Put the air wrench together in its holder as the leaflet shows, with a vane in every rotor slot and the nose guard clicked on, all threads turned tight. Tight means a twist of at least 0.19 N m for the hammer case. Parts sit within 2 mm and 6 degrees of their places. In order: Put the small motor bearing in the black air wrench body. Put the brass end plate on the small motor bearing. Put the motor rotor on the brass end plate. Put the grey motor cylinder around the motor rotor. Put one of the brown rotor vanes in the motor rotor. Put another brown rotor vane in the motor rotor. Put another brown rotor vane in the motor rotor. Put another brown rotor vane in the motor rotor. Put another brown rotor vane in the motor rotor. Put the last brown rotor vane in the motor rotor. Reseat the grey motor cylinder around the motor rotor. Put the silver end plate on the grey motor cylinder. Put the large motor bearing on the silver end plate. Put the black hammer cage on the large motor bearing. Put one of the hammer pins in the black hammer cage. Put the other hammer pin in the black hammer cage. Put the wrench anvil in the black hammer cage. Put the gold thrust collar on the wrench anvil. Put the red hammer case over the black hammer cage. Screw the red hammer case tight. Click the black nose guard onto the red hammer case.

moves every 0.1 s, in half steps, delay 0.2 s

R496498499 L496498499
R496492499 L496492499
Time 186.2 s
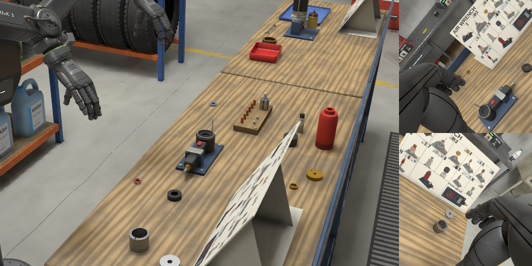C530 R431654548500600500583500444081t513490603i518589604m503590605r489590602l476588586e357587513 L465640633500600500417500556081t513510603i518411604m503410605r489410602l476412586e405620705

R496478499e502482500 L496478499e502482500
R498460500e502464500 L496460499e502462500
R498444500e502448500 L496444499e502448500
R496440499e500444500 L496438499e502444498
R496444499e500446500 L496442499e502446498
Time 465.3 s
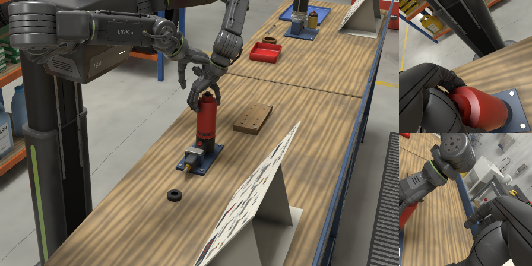C530 R498651586511599513582484554038t512505605i513573606m506536562r492534555l482533550e414597525 L508691631526597498596474494055t513493604i518426605m503426605r489433602l477431592e525618698

L501498504500626498500e484428422
L499498504503590496500
L499498504501550496500e490468468
hold
hold
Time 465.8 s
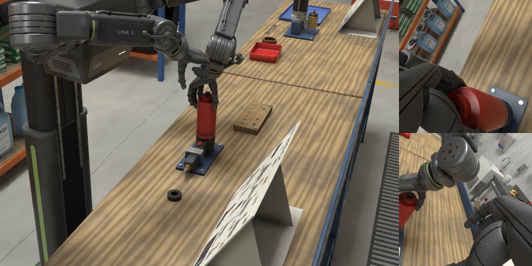C530 R498651586511599513582484554038t512505605i513573606m506536562r492534555l482533550e414597525 L508691631515597480560475424055t512494604i518427605m503426605r490433602l477431592e524607684

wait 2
Lt500484499i500510500m501506500r500502500
L497498504498498498500t500501500i500501500m500501500r500501500
Li500499500m500499500r500499500l500499500
L497498504498492498500t500501500i500498500m500498500r500498500l500498500
L496498501500458500500i500498500m500497500r500497500l500497500e501500508
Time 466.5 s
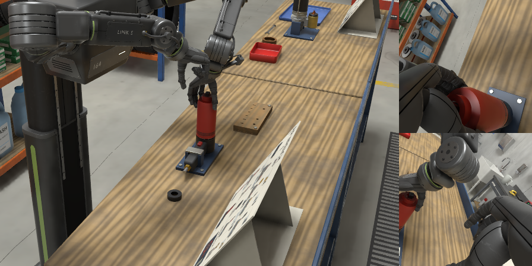C530 R498651586511599513582484554038t512505605i513573606m506536562r492534555l482533550e414597525 L508691631515597479556475421057t513495604i518426605m503426605r489433602l477431592e523605683

L494498501500416500500t500501500i500497500m500497500r500496500
L494500499500384500500t500508500i500492500m500492500r500488500l500492498
L494500499500370498500t500509500i500494500m500494500r500488500l501491498e505522552
L496500497500366500500t500505500i499497500m500497500e506534566
L496498497500366500500t501500500e505542574
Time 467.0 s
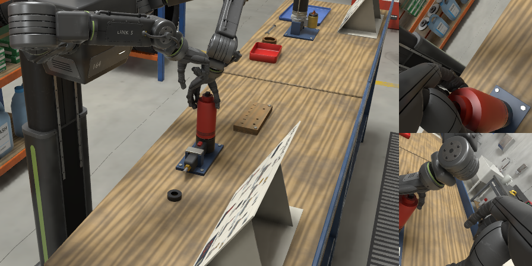C530 R498651586511599513582483554038t512505605i513573606m506536562r492534555l482533550e414597525 L508691631522597486581474447066t512500604i518421605m503421605r489426602l476426591e523605686

L497498495498366500500t501498500l500498499
L497498495498366500500t500498500e494526566
L499500496498366502500e491524559
L499500496498366502500e490520553
L501498496498366502500e491520551
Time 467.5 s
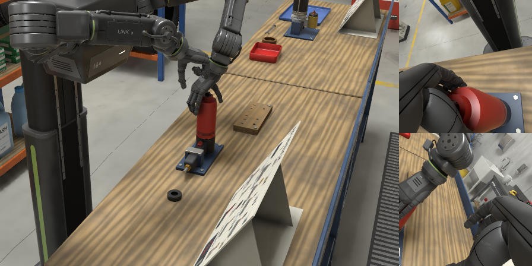C530 R498651586511599513582484554038t512505605i513573606m506536562r492534555l482533550e414597525 L508691631524596513585473545073t513503604i517418605m503418605r489418602l477418589e523612702

L501498496498368500500
L501498496498368500500
L503498496498366500500
L503498496498366500500
L502498498498366500500
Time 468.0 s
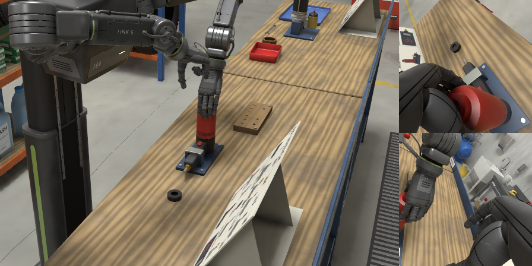C530 R498651586511599513582484554038t512505605i513573606m506536562r492534555l482533550e414597525 L508691631503596527511473596073t512503604i517418605m503418605r489418602l477417588e522614709

L504498499498366500500
L504498501500366500500e512502455
L504500503500366498500e513490439
L502500502500366498500e510464423
L501500504502366498500e499434402
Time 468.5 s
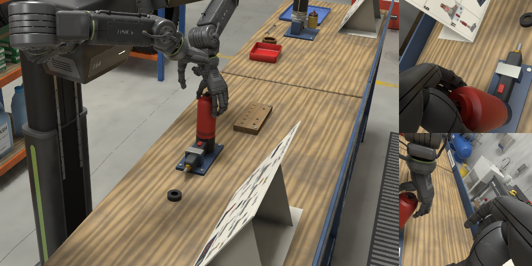C530 R498651586511599513582484554038t512505605i513573606m506536562r492534555l482533550e414597525 L508691631479596517428473564073t512503604i517418605m503418605r489418602l477417588e523615704

L501498506502366498500e490418397
L501498508502366498500e480416395
L501496508502374498500e477436411
L501496506502410498500
L499498504502450498500
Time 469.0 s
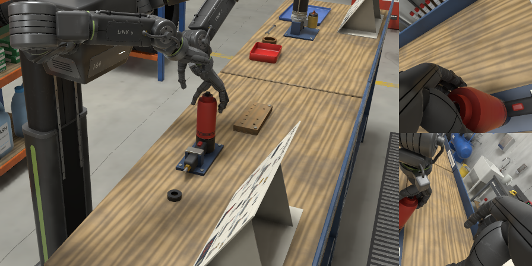C530 R498651586511599513582484554038t512505605i513573606m506536562r492534555l482533550e414597525 L508691630474596493407473477073t512503604i517418605m503418605r489418602l477417588e522601686

hold
hold
hold
hold
Lt500493500i500505500m501505500r500505500l500501501
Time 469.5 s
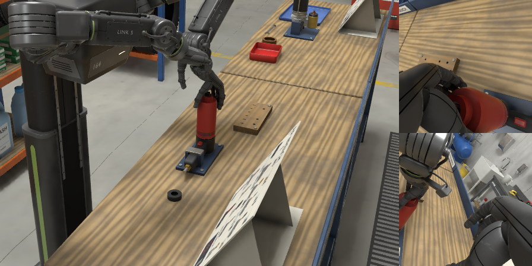C530 R498651586511599513582484554038t512505605i513573606m506536562r492534555l482533550e414597525 L509691631478596486418474449073t512503604i517418605m503418605r489418602l477417588e521599682

hold
L500498502500502500500t500494500i500505500m500505500r500505500l500502501
L500498502500510500500i500505500m500505500r500505500l500504502
L500498500500544500500t500499500i500505500m500505500r500505500l500504502
L498500498500584500500i500505500m500505500r500505500l500504502e499494528
L496500497500616500500t500497500i501500500m500500499r500505500l500505501
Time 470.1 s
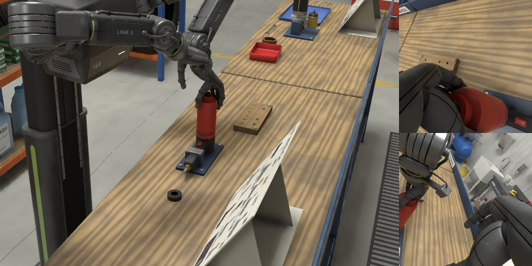C530 R498651586511599513582484554038t512505605i513573606m506536562r492534555l482533550e414597525 L509691631478597487417474451060t513497604i517424605m503424605r489424602l477420590e521599682

L494500497500630500500t500485500i500505500m500502500l500506501e508522568
L494498497500634500500t500473498i500511500m500505500l500504500e516558594
L494498499498634500500t500467495i500517499m500509499l499501499e517586611
L496500499498632502500t500470495i500518499m501511499l499498499e510588605
L496500501498632502500i500519498m501512498r500505500l499498498
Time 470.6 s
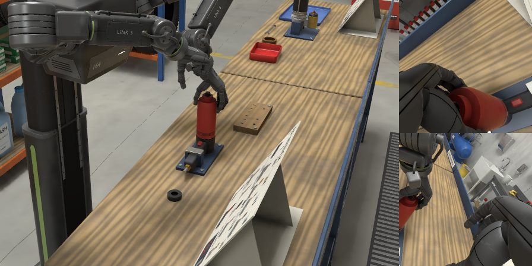C530 R498651586511598513582483554038t512505605i513573606m506536562r492534555l482533550e414597525 L508691630475596509408473530056t514493605i517425605m503425605r489431602l478431593e522605696

L496500501500632502500
L496500501500634500500e492526543
L496500501500634502500
L493500503500634502500t499470494r501502500
L495500503500632502500
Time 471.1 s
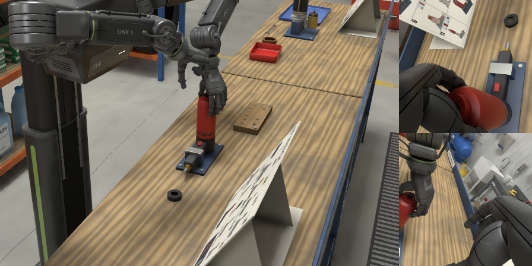C530 R498651586511599513582484554038t512505605i513573606m506536562r492534555l482533550e414597525 L507691631490596525463473589055t514493605i518426605m503425605r489432602l477430592e522613708

L495500503500632502500
L495500503500632502500
L495500505502634502500i498520498r501504499e515516462
L495500505502634500500
L497500506502634500500
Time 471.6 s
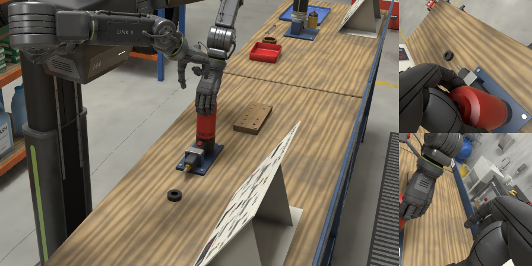C530 R498651586511599513582484554038t512505605i513573606m506536562r492534555l482533550e414597525 L508691631515596522552474581055t514492605i518426605m503425605r489432603l477430591e522617708

L497500506502634500500e513500437
L497500506502634500500e510488431
L499500506502634498500e505466426
L499500504500632498500e498450420
L499500504500634498500e491434423
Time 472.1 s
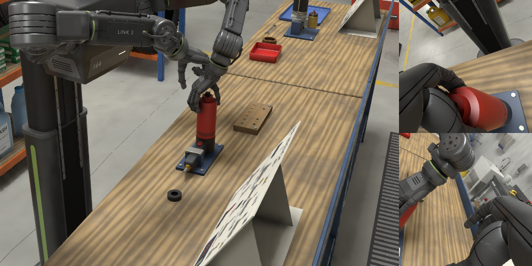C530 R498651586511599513582484554038t512505605i513573606m506536562r492534555l482533550e414597525 L508691632526597498596474494055t514493604i517426605m503425605r489432602l477430591e525617696

L501498504500626498500e485432426
L499498504502590498500
L499498504502548498500t498470494i500518499m501511499r500502500
hold
hold
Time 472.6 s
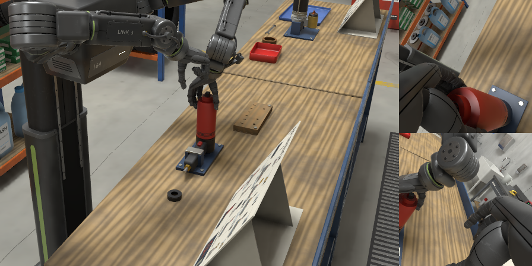C530 R498651586511599513582484554038t512505605i513573606m506536562r492534555l482533550e414597525 L508691631516597480562474426055t514493604i517426605m503426605r490432602l477430591e524607684

hold
L495498503498500498500
hold
hold
Lt499484499i499509500m500505500r501501500
Lt500499500i499500500m500501500r500501500
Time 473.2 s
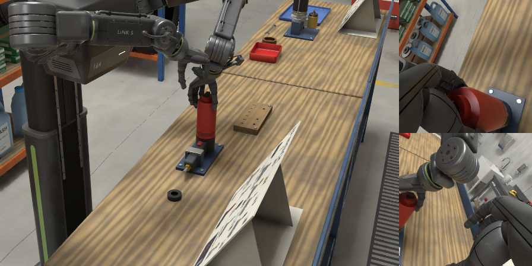C530 R498651586511599513582484554038t512505605i513573606m506536562r492534555l482533550e414597525 L509691631515597479556475421055t512494604i518427605m504426605r489432602l477430591e524606683

Lt500501500i500499500m500499500r500499500l500499500
L495500503498492500500t500501500i500498500m500498500r500498500l500498500
L496500501498456500500t500501500i500498500m500497500r500497500l500497500e500500510
L494500499500416500500t500501500i500497500m500497500r500496500l500497500
L494498499500384498500t500508500i500492500m500492500r500488500l500490497e499496530
L494498499500370500500i500494500m500495500r500489500e503520549
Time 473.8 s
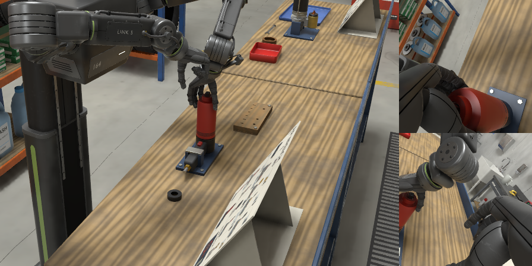C530 R498651586511599513582484554038t512505605i513573606m506536562r492534555l482533550e414597525 L508691631517597481566474429062t512498604i518424605m504423605r489430602l477427591e524606685

L496498499500366500500t500504500i500497500m500498500e505534564
L496498497500366500500t500499500
L498500498500366500500e500532569
L497498495498366500500e496530568
L499498496498366502500
